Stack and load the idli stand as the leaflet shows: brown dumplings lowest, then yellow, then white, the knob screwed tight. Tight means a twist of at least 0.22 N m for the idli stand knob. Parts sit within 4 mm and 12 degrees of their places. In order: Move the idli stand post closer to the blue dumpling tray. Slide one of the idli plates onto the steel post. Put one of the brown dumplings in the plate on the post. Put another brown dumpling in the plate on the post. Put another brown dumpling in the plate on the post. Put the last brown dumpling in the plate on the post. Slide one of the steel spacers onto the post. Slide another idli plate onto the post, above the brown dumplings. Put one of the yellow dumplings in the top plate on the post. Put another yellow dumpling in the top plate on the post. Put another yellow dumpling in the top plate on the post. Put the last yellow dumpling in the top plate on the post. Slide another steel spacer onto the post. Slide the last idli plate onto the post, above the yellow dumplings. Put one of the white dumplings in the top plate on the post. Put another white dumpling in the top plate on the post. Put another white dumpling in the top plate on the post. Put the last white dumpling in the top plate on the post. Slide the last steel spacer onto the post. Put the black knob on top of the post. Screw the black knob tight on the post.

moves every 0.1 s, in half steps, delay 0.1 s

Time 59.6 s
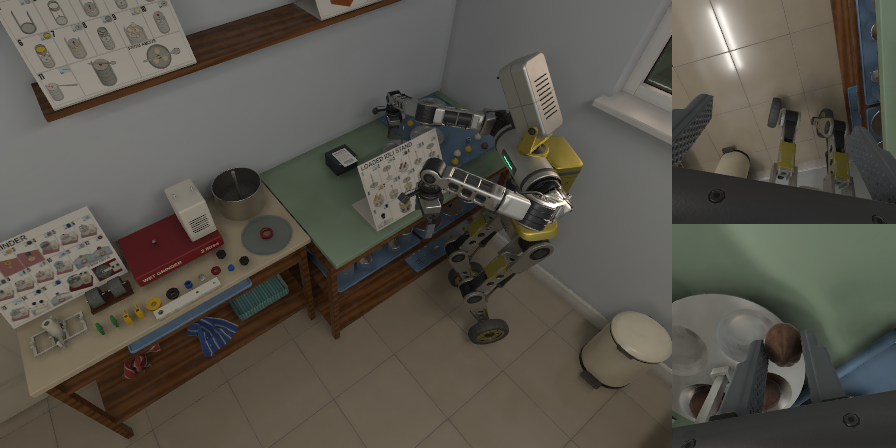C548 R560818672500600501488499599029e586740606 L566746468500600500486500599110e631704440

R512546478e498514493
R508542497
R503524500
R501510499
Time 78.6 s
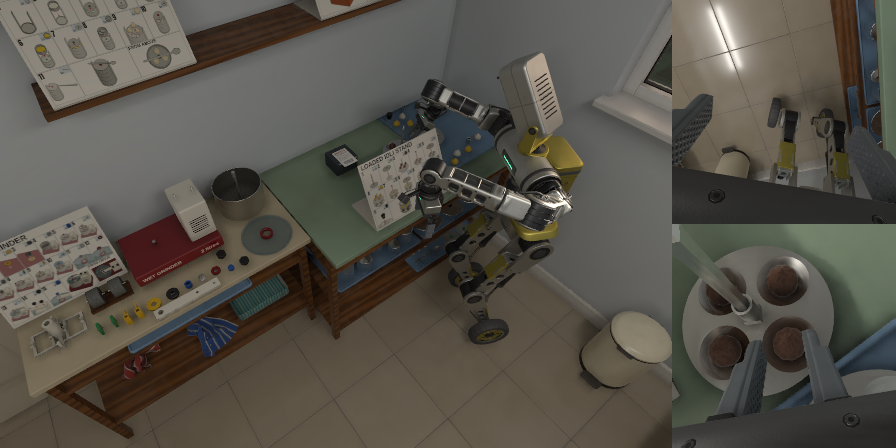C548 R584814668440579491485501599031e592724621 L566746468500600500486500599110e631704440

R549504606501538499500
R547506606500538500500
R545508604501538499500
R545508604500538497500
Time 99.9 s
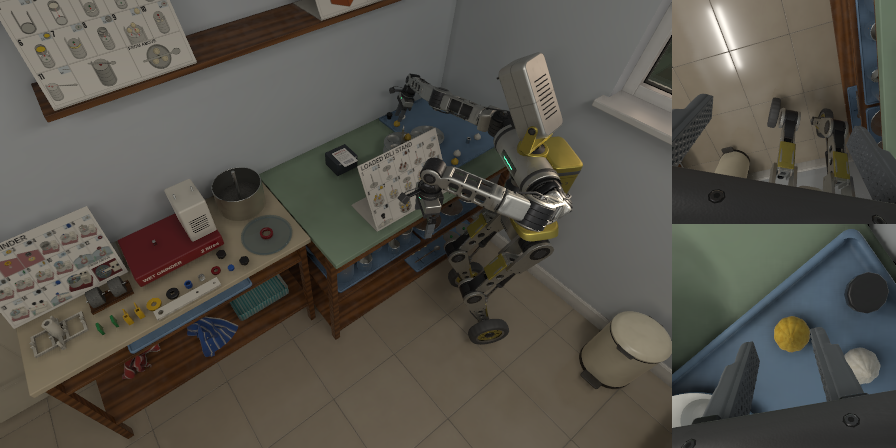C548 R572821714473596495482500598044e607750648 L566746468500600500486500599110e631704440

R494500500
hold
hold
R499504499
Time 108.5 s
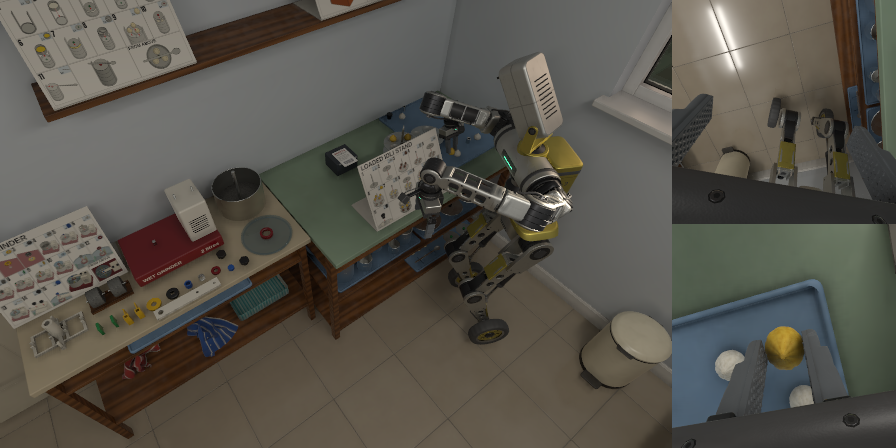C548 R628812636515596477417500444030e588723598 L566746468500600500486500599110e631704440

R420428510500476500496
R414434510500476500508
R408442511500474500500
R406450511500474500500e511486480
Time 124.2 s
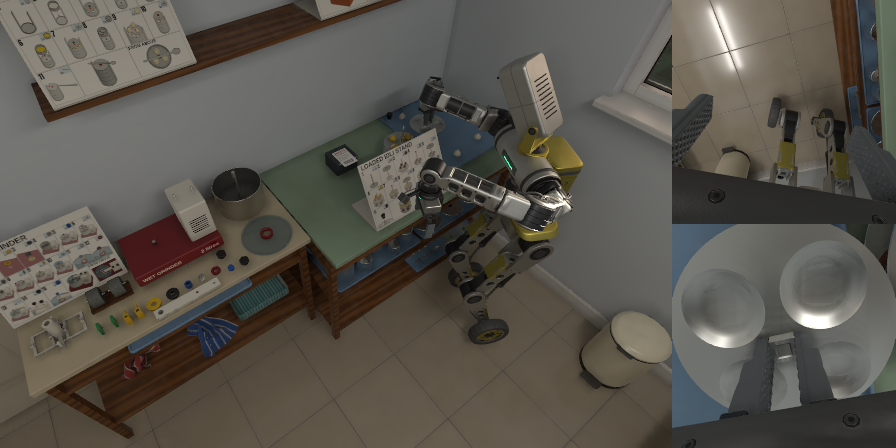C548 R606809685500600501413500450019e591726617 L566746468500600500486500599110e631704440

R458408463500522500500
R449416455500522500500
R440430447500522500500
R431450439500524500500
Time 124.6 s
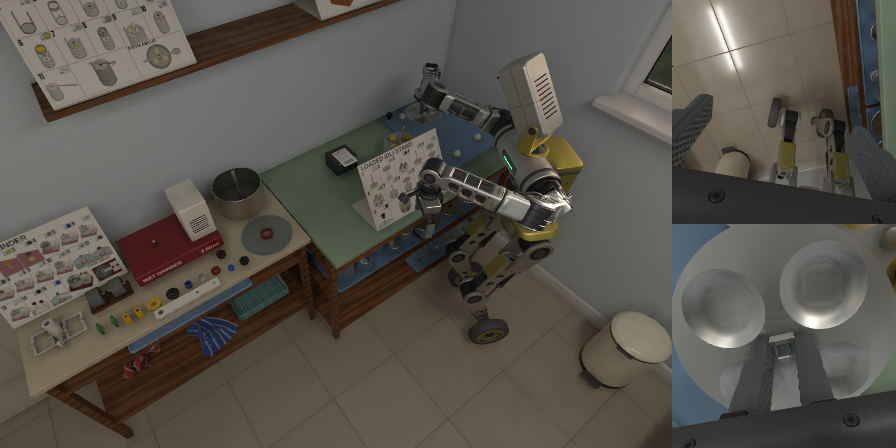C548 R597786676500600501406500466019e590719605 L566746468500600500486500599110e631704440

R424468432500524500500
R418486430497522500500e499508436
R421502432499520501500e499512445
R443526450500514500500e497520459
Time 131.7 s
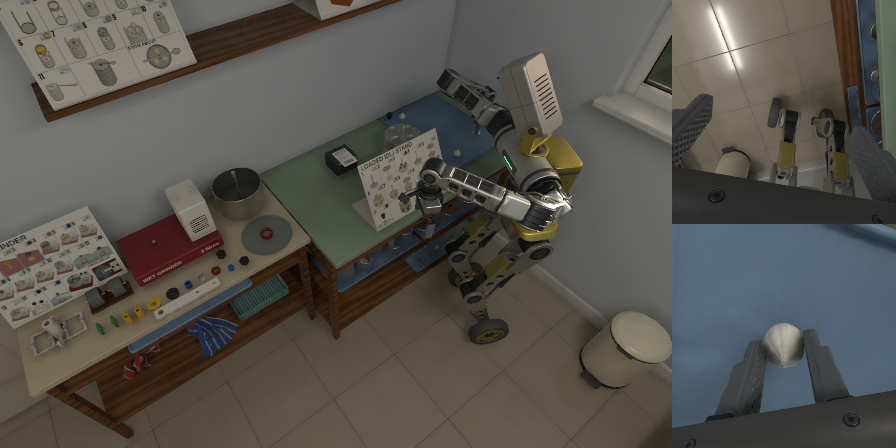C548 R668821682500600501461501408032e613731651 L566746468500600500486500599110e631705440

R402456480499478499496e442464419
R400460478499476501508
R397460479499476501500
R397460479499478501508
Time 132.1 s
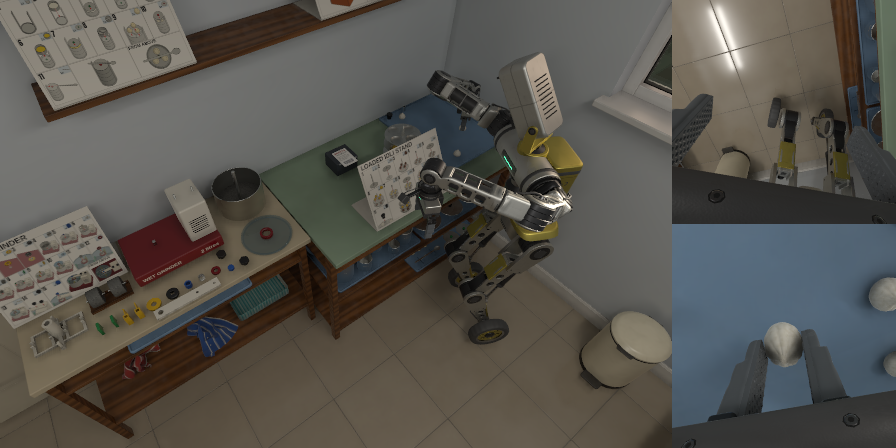C548 R647811678501600500477501403029e600723634 L566746468500600500486500599110e631705440

R399460480500478500500
R399462480500476500500
R399462480499476501500
R396464480499476501500
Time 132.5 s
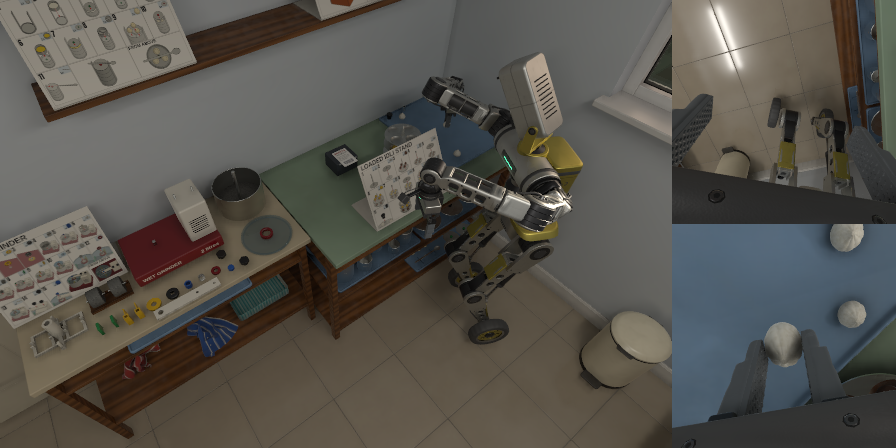C548 R625802673501600500494501400029e592720615 L566746468500600500486500599110e631705440

R396466480500476500500
R394472479500478500500
R394478479499478501500e497496456
R394490479499476501500e497502468
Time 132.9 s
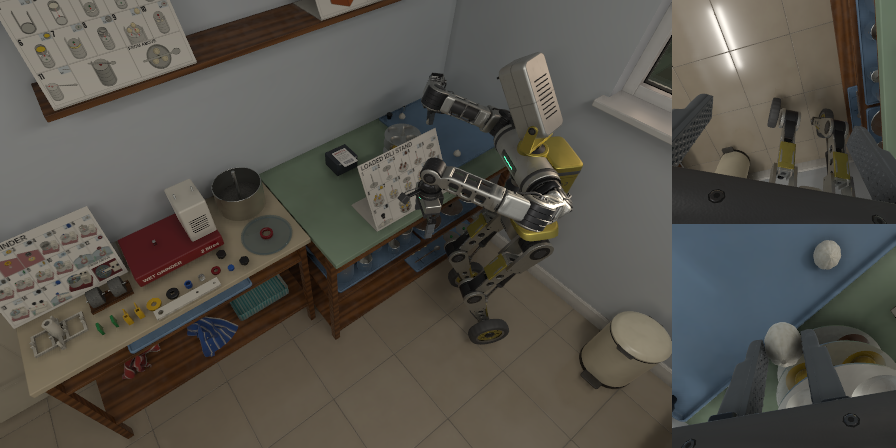C548 R605796669501600500510500400029e590719601 L566746468500600500486500599110e631705440

R399506480500478503500e495512476
R427528484501484501500
R461542492500492500500
R487538499
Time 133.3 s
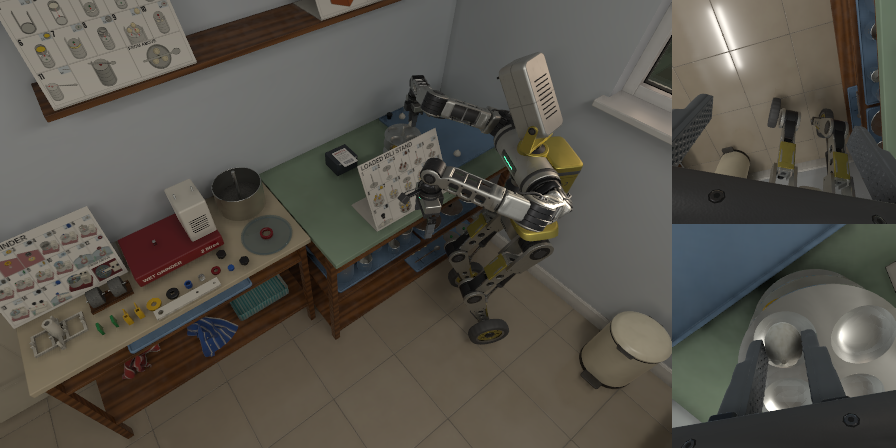C548 R583795665500600500526500403029e589722595 L566746468500600500486500599110e631704440

R497526503
R501512501
hold
hold
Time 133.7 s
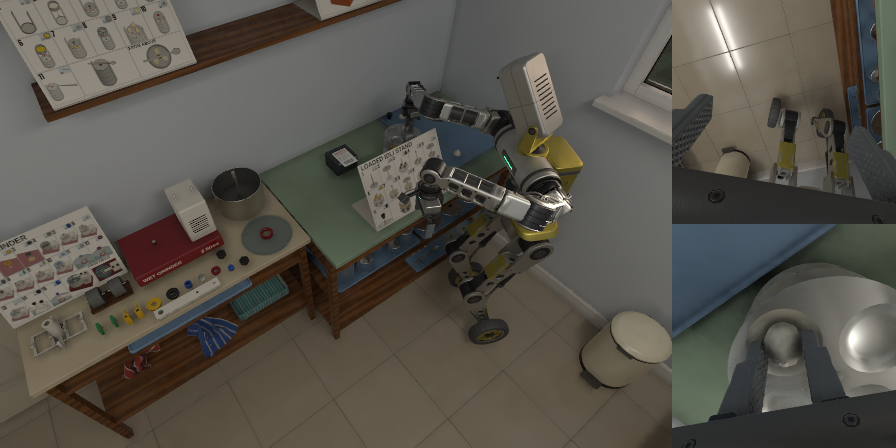C548 R580802665500600500528500404029e587725596 L566746468500600500486500599110e631704440

R500500500500500500510
hold
hold
hold
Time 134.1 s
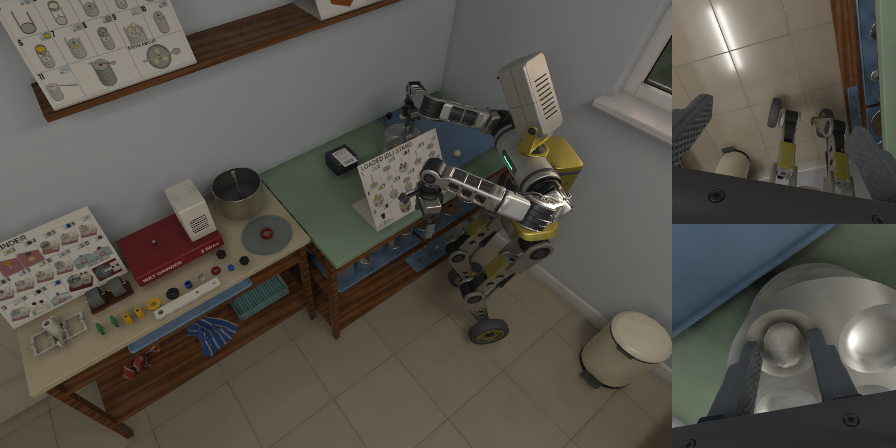C548 R580802664500600500528500404039e587725596 L566746468500600500486500599110e631704440

R504484498
R513458498500504500500
R538460491500514500500
R576490483500526500500
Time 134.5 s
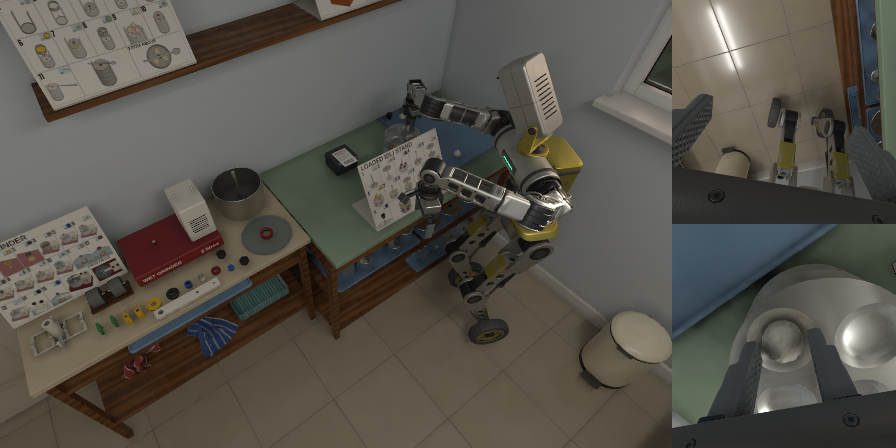C548 R581798664500600500527500404039e588723595 L566746468500600500486500599110e631704440

R598520479500532500500e505486491
R604534479500534500500
R602538478500536500504
R602538478500536500500
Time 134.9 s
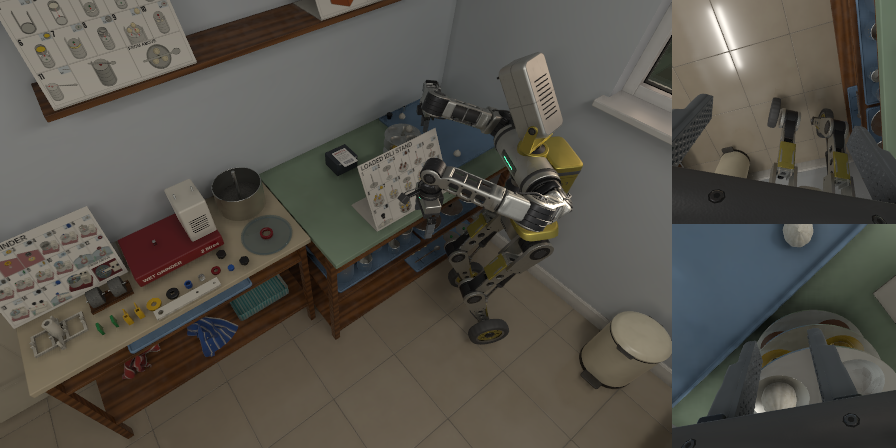C548 R600800660500600500505500400039e589720594 L566746468500600500486500599110e631705440

R601540479499534499500
R601542479499534499500
R601542479500534500500
R601542479501534499500
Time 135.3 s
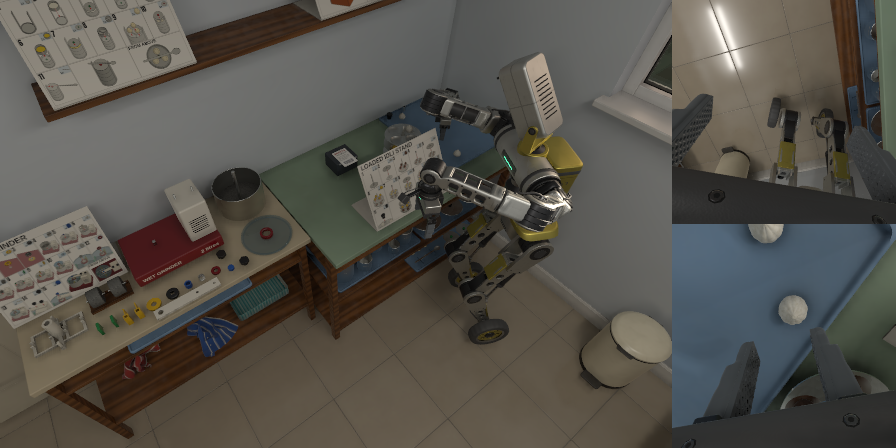C548 R622809656500600500479500402043e589722601 L566746468500600500486500599110e631705440

R586544481500528497500
R559550486499520499500
R534542493500512500500e508522548
R514522497
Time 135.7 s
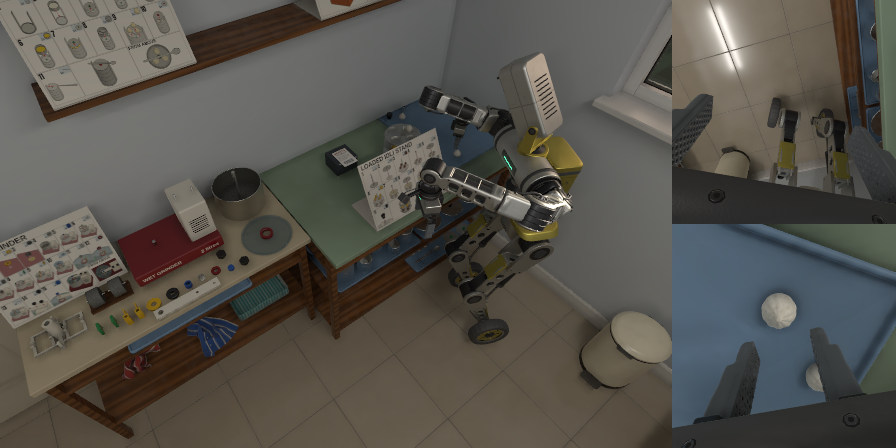C548 R640819652500600500459500409043e590728615 L566746468500600500486500599110e631705440

hold
hold
hold
R500516500
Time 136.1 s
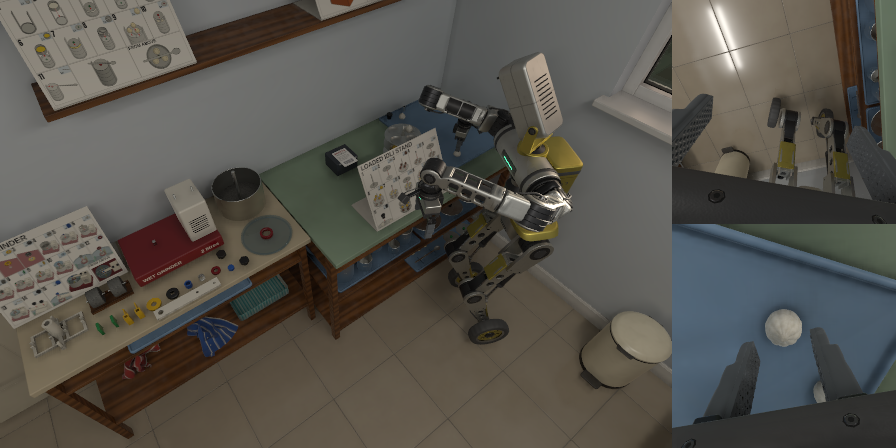C548 R642821651500600500457500410043e590729618 L566746468500600500486500599110e631705440

R500532500
R499538501
R499532501500500500497
R500522500
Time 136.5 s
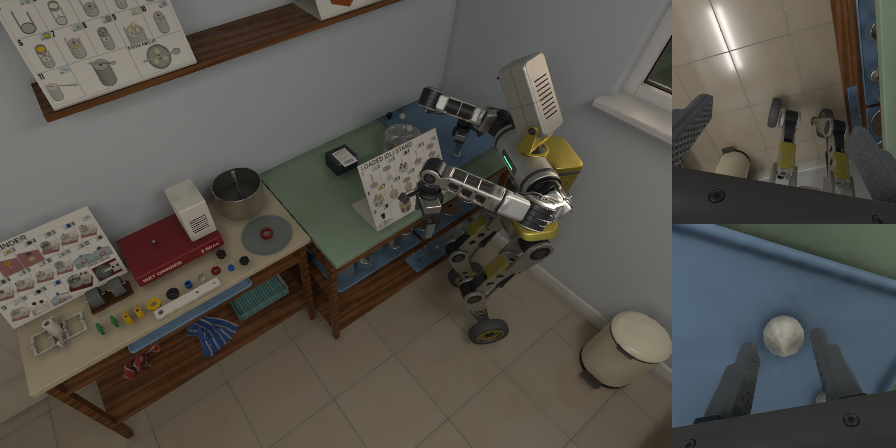C548 R642827651500600500457500410043e590732620 L566746468500600500486500599110e631705440

R501512499500500500497
R500504500
R500500500500500500497
hold
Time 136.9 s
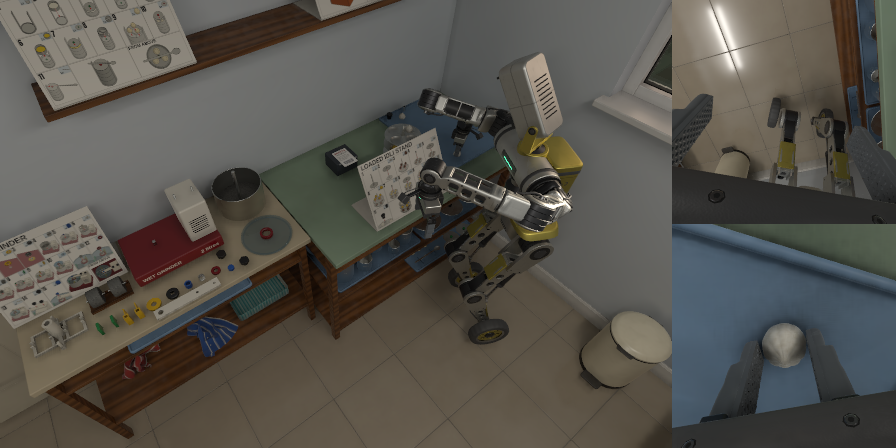C548 R642830651500600500457500410037e590734621 L566746468500600500486500599110e631705440

R497500500500500500497
hold
R500500500
R500494500
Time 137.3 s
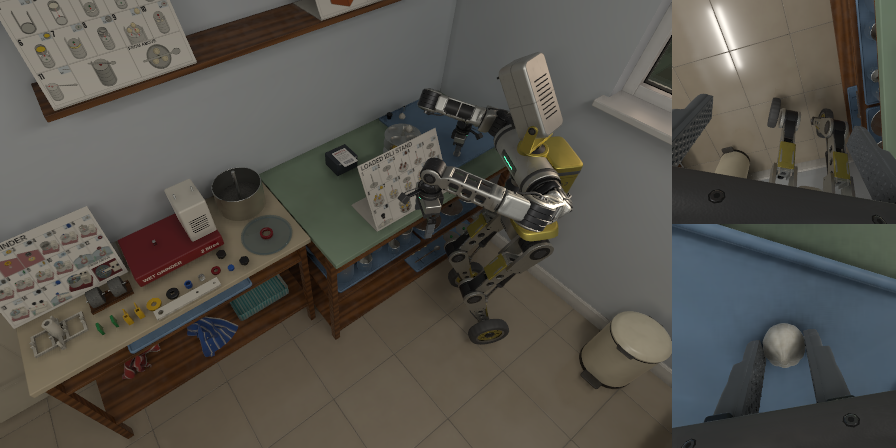C548 R642830651500600500457500410033e590734621 L566746468500600500486500599110e631705440

R497470500500502500497
R487446499500504500496
R462434494500512500508
R435432494500522500500
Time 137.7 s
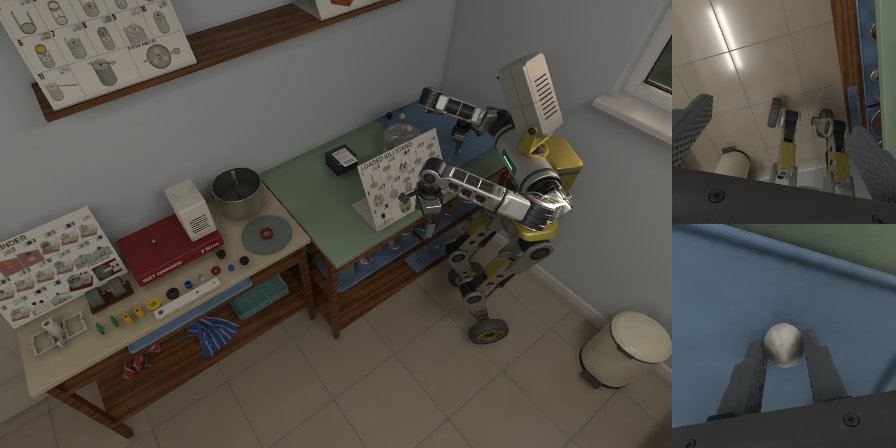C548 R641824651500600500456500410030e590730618 L566746468500600500486500599110e631705440

R420434492500528500500
R415438492500528500508
R413442494500528500500
R415442492499530501500
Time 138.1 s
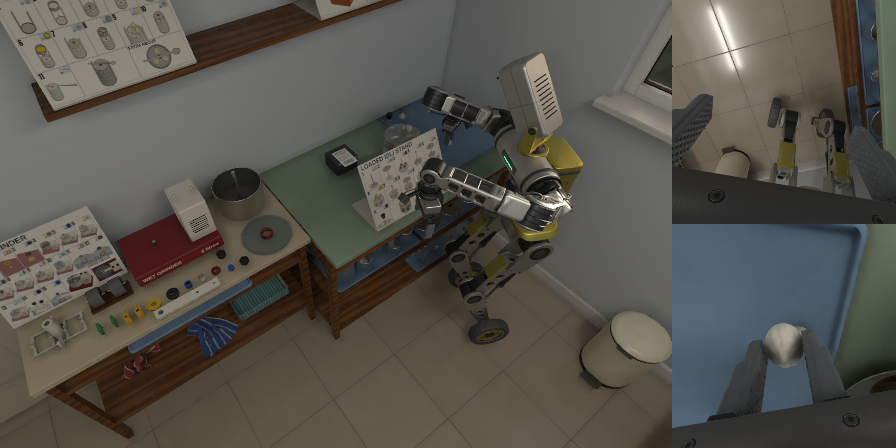C548 R627811650500600500442500418030e590718598 L566746468500600500486500599110e631705440

R413444491499530501500
R410446491500530500500
R409450492500530500500
R408454494500530500500
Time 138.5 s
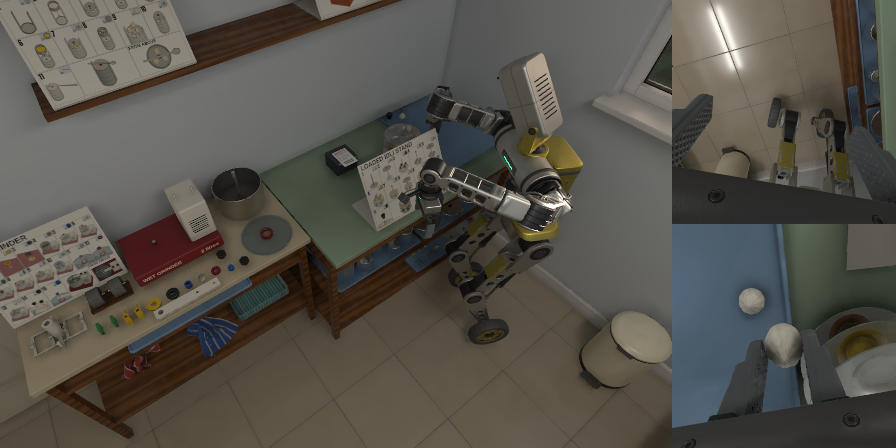C548 R608799648500600500426500432029e592716582 L566746468500600500486500599110e631705440

R406460492499530501500e505502477
R402466491500530503500e502504486
R399478491500530503500e495514493
R399496491500530500500e489526500
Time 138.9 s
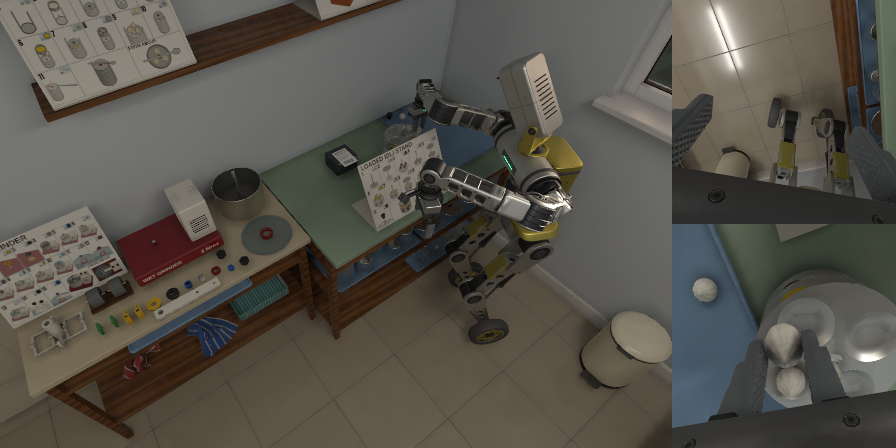C548 R585788646500600500412500453029e593717576 L566746468500600500486500599110e631705440

R409528492500526500500e483536509
R426554494500520503500
R457560499500512503500
R486556501
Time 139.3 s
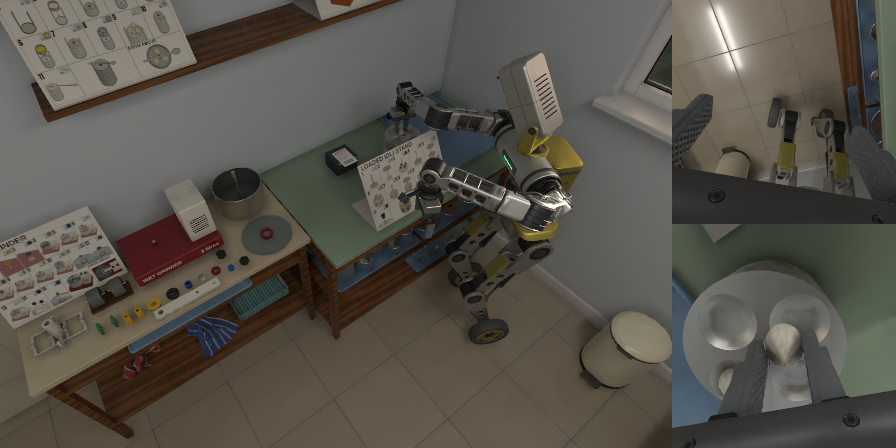C548 R568791645501600500405501468029e590724577 L566746468500600500486500599110e631704440

R497540500
R500524500
R501510501500502500500
hold
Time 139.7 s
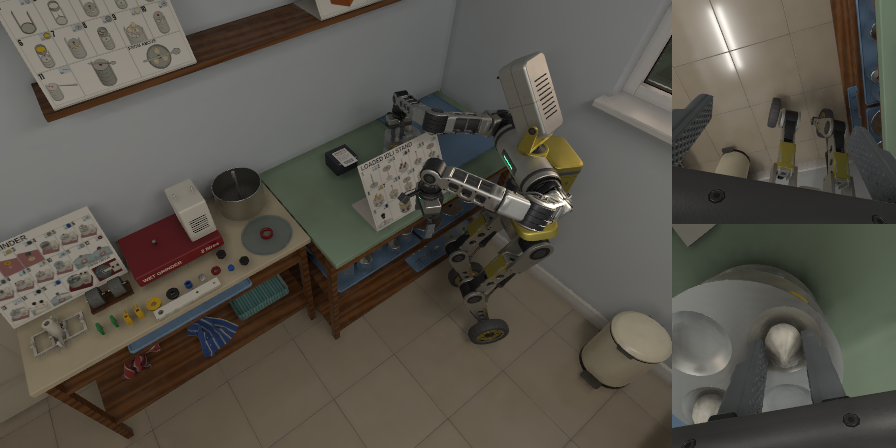C548 R564801644500600500404500472029e588729578 L566746468500600500486500599110e631704440

R500500500500500500500
R500500500
R500500500500500500510
R500500500500500500509
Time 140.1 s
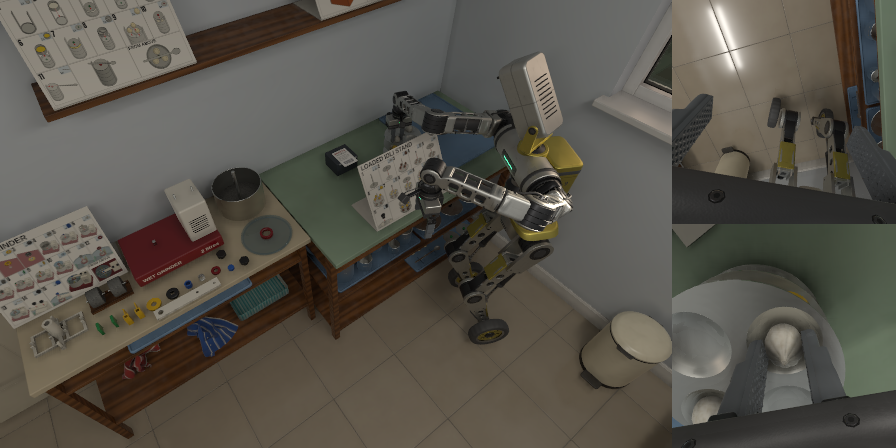C548 R564802644500600500404500472032e588730578 L566746468500600500486500599110e631704440

R500496500
R503472500
R513448501500498500500
R544450508500496500500e513460495
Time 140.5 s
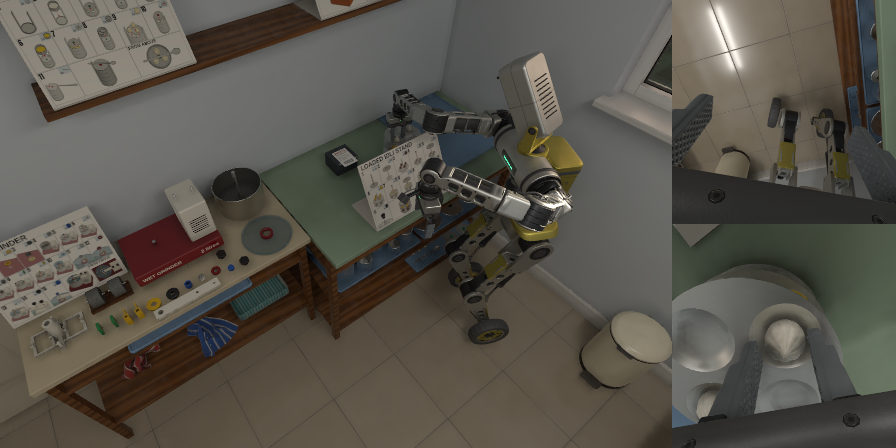C548 R564798645500600500404500472038e588729578 L566746468500600500486500599110e631704440

R580468514500492500500
R598486517500490500500
R598496517500490500505
R598502517499490499500e504478517
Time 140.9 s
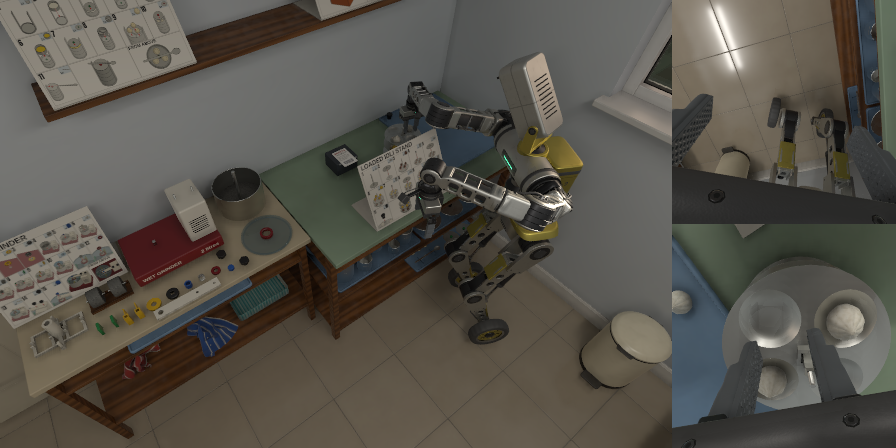C548 R579792647499600500406500467038e591721577 L566746468500600500486500599110e631704440

R600508519500490497500e504476525
R598516517501488499500
R597528516500488500500
R585546514500490500500
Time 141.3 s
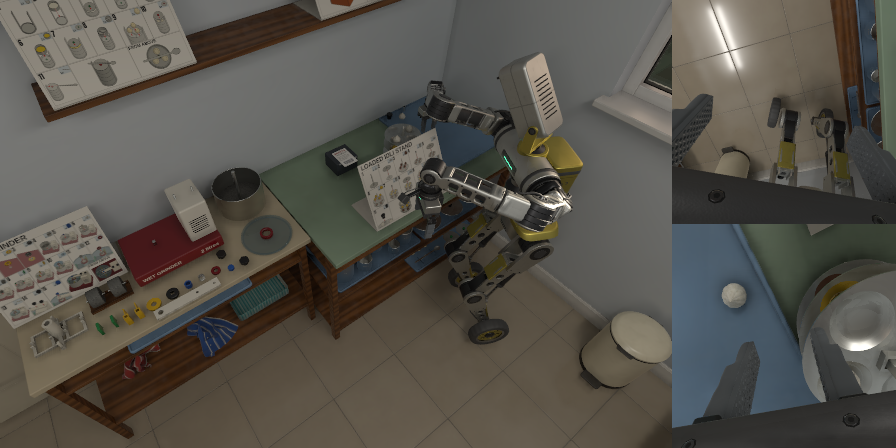C548 R600794651500600500408500460043e592717582 L566746468500600500486500599110e631705440

R573564513500490497500
R553580511500492497500
R536590506500494500500
R518584501
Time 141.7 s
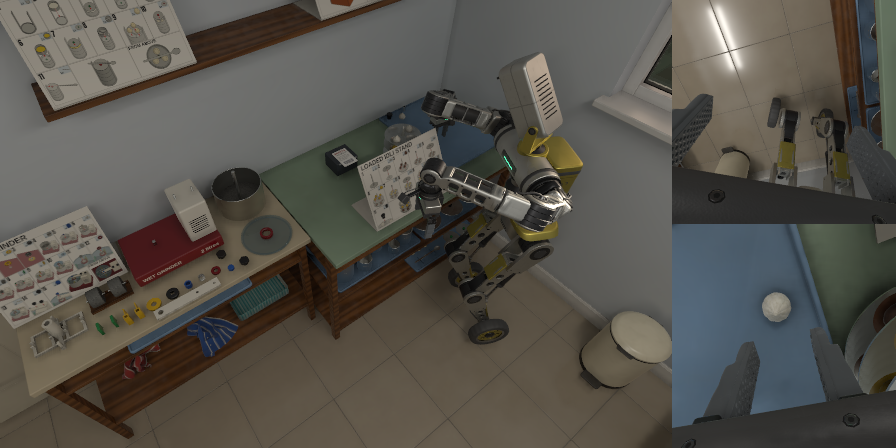C548 R617809654500600500412500453043e589720594 L566746468500600500486500599110e631705440

R506568500
R500540500
hold
hold
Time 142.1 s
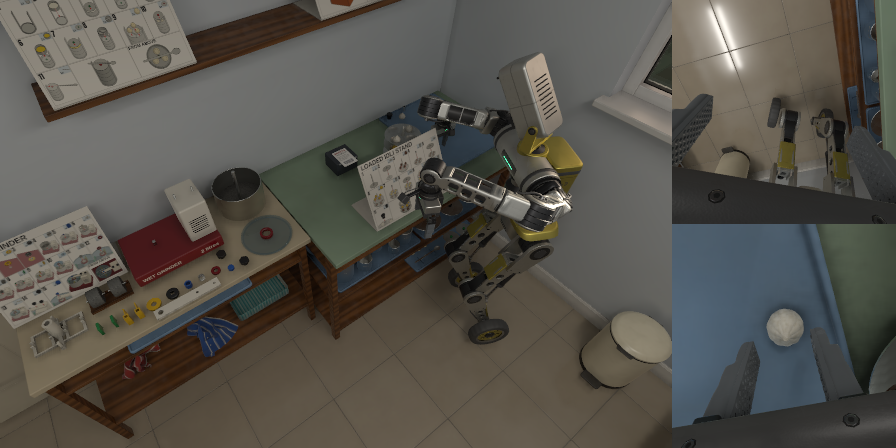C548 R618822654500600500412500452043e587729601 L566746468500600500486500599110e631705440

hold
hold
R497518500
R497534500
R499538501e496520513
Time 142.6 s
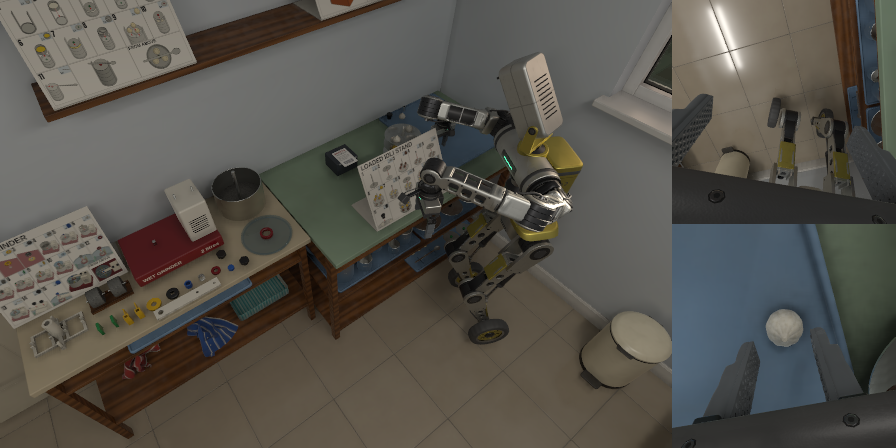C548 R618822654500600500412500452043e587729601 L566746468500600500486500599110e631705440

R500532500500500500497e499516516
R500522500500500500496
R500512500
R500504500500500500497
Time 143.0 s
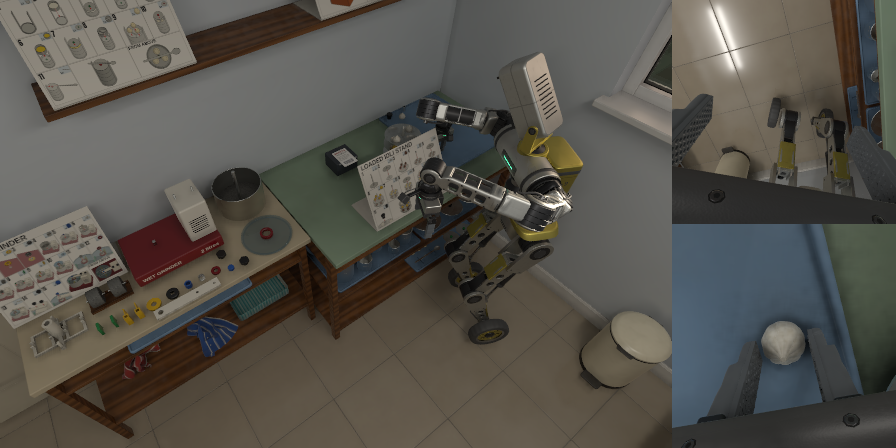C548 R618830654500600500412500452039e586733604 L566746468500600500486500599110e631704440

hold
R500500500500500500497
R500500500
R500500500500500500497
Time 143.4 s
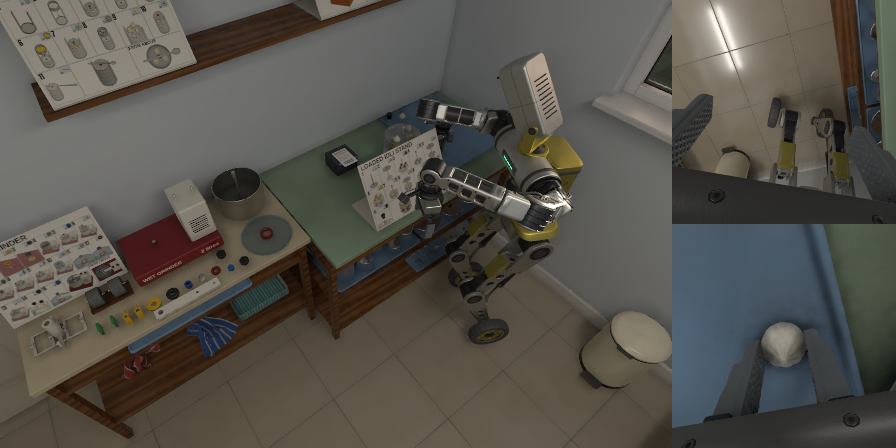C548 R618830654500600500412500452033e586734604 L566746468500600500486500599110e631704440

hold
R500494500
R500468500
R499438499500502500497
R489414498500508500496
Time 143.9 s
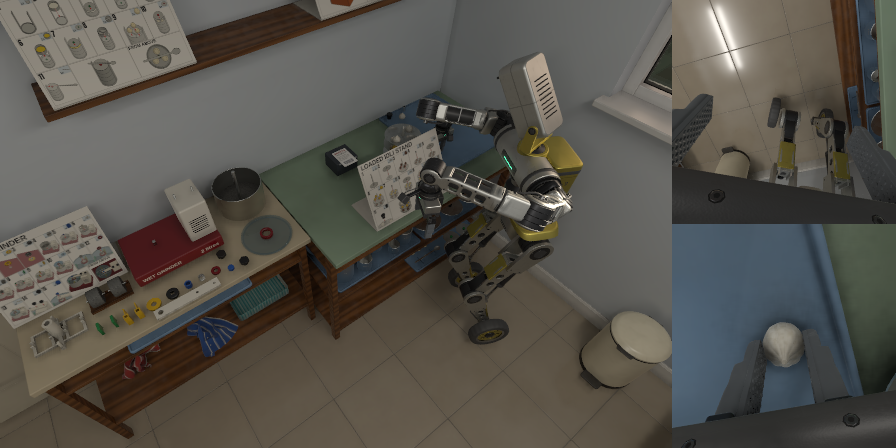C548 R618827654500600500412500452031e586732603 L566746468500600500486500599110e631704440

R480402495500516500508
R470400494500522500500
R461402492499528499508
R447410489499534499500
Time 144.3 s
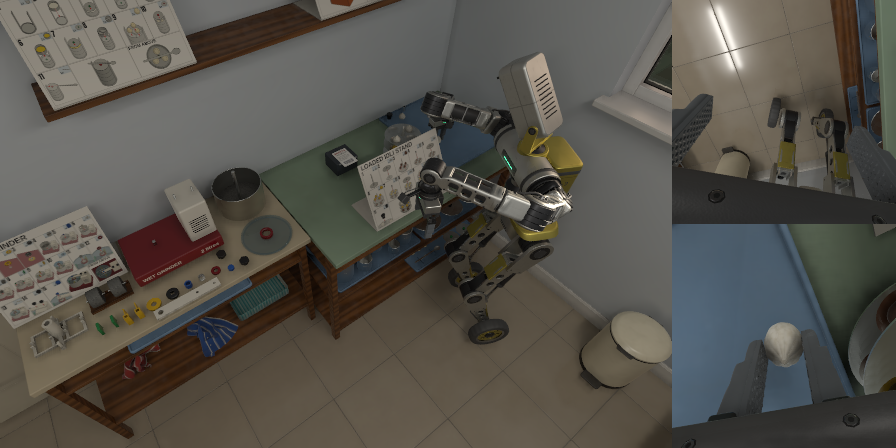C548 R614807653499600501408500462029e589720593 L566746468500600500486500599110e631704440

R433424487500536500500
R417446483500536500500
R406472481500536500500e504512460
R404506480500532500500e497524470
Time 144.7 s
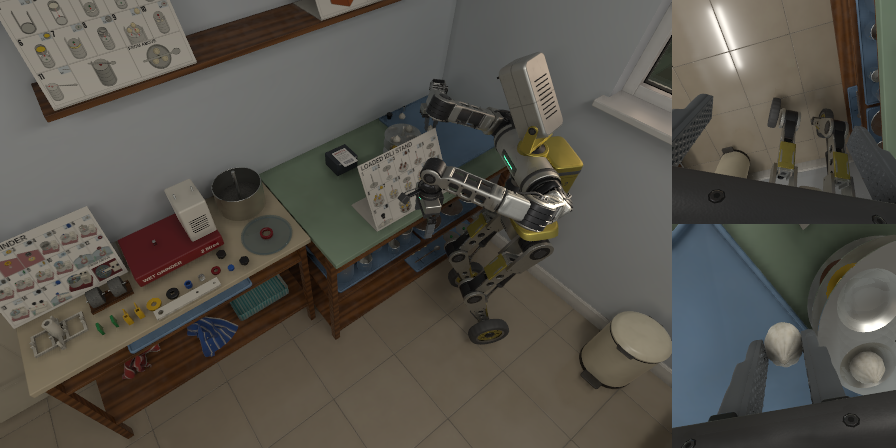C548 R600791650500600500401500487029e592717581 L566746468500600500486500599110e631704440

R413532482500528500500e491534483
R446548488499518501500
R477554495
R496542499
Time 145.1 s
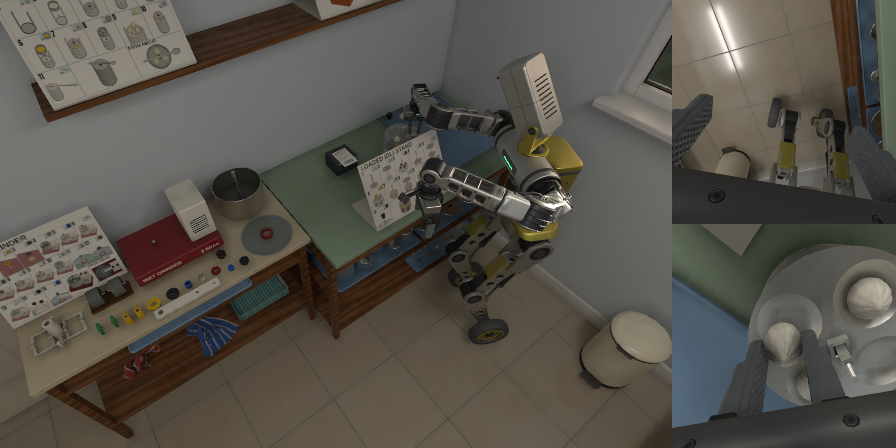C548 R583796646501600500400501506029e590723577 L566746468500600500486500599110e631704440

R500524500
R500510500
hold
hold
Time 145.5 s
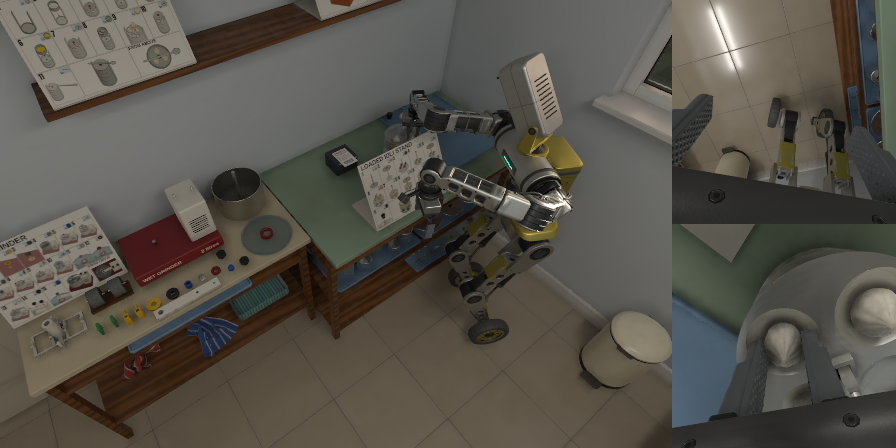C548 R582802646500600500400500507029e589726577 L566746468500600500486500599110e631704440

hold
R501500501501502499510
hold
R500500500500500500500
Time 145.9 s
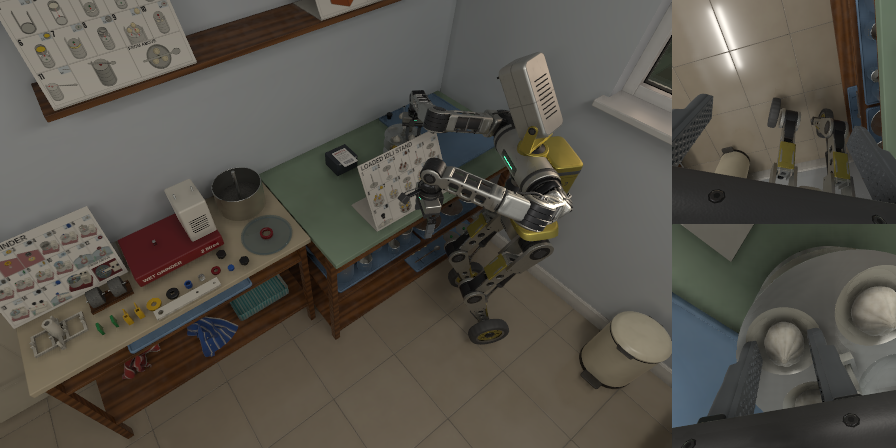C548 R582802646501600500400501507039e589726577 L566746468500600500486500599110e631704440

hold
R503486500
R509460502499504501500
R527452509496514502500
R552470515492526500500
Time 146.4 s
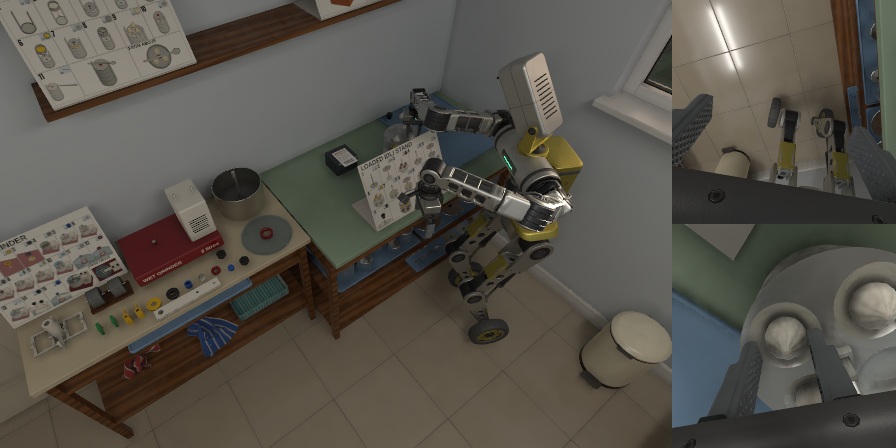C548 R583798647500600500400500508039e590725577 L566746468500600500486500599110e631704440

R563490523489534500500e497480544
R558500529489536503500e497482557
R545508534489536503505e496490567
R529512543489536503500
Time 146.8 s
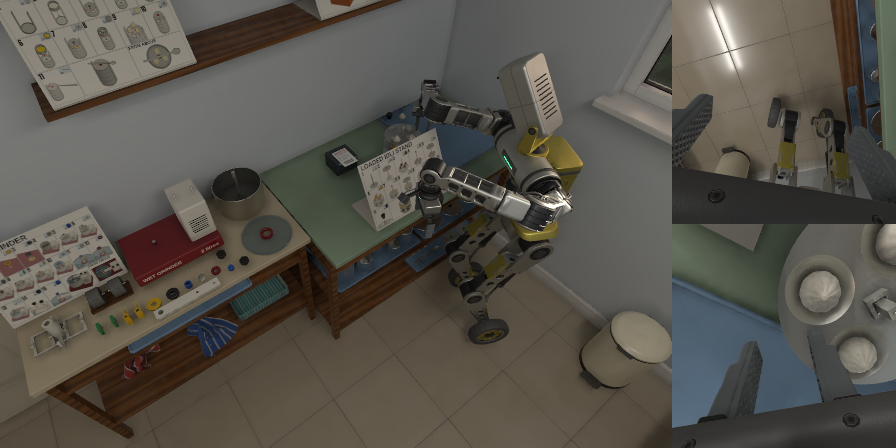C548 R595794651498600493405500531039e590720586 L566746468500600500486500599110e631704440

R513516550490536505500
R504518555490536505500
R498520558492534506500
R494520563490534507500
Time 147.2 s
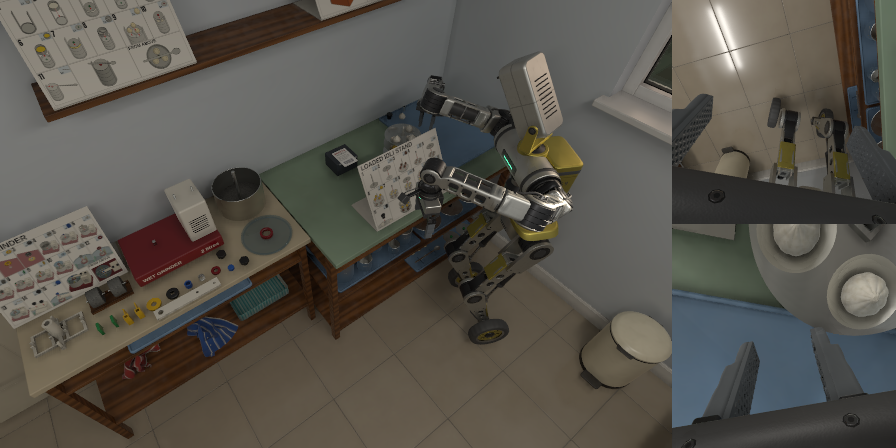C548 R599797661492599486417501555044e589721602 L566746468500600500486500599110e631704440

R490522564492536509500
R486522566493536507500
R481522564495536509500
R479524567493536510500e524514566
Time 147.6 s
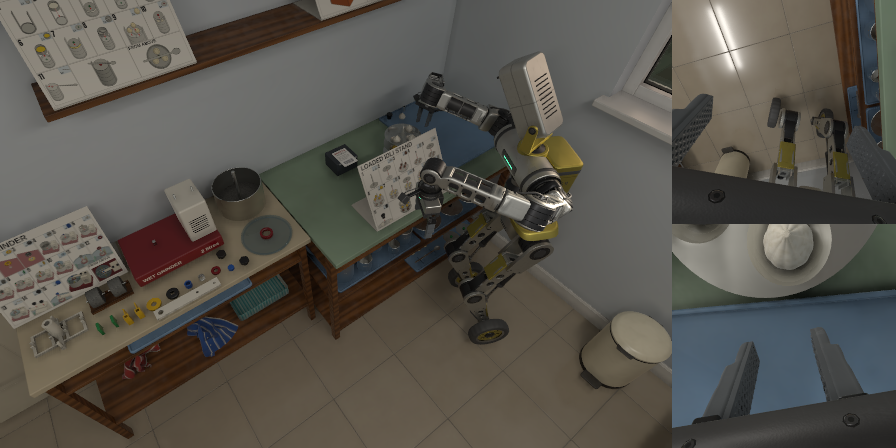C548 R597802675482597483434501575044e591725618 L566746468500600500486500599110e631704440

R479524570495536512500
R479524570496536510500
R477524572496536510500
R476524573498536511500
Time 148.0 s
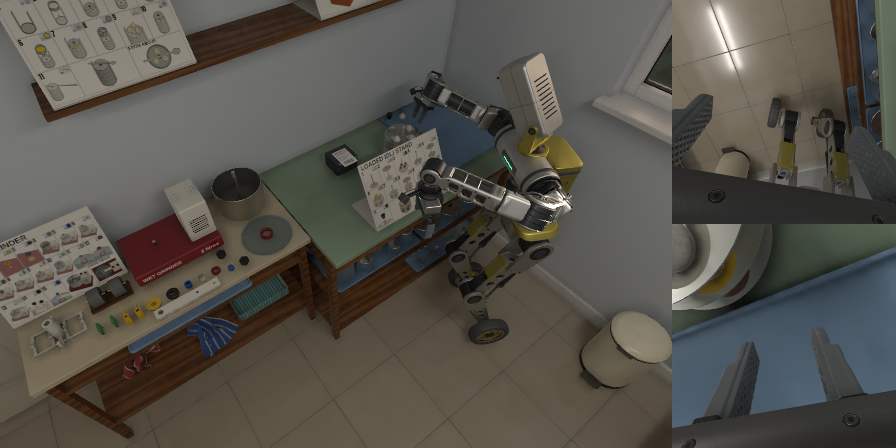C548 R592807690471595485456501590044e596729632 L566746468500600500486500599110e631705440

R476524573498536511500
R476524573499536513500
R477524572499536513500
R477524574500536511500e539528544
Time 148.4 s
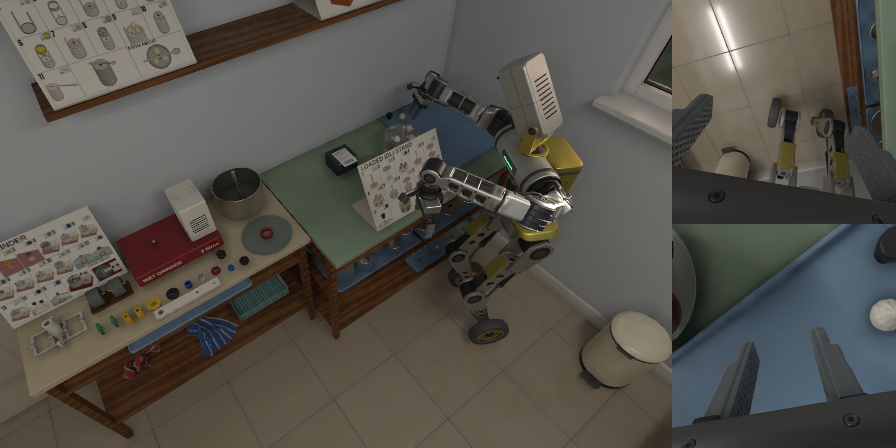C548 R587812706460591491482501598044e603736643 L566746468500600500486500599110e631705440

R477524574500536511500
R477524574503536511500
R479522570503534511500
R481520562502530510500
